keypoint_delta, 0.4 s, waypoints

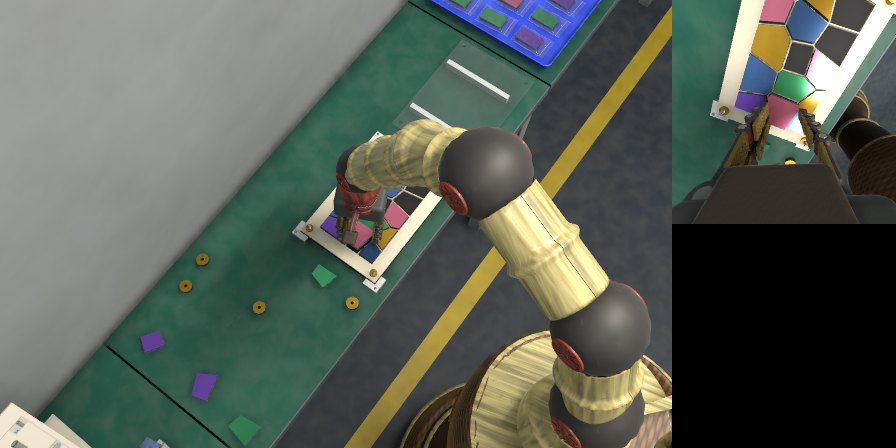R 4 1467 593, 0 100 -1, 98 0 -20, 47. Base. Camera 1520, -3 92 39, 100 3 0

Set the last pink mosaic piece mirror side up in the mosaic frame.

R498501499506500499497500501 B500500500
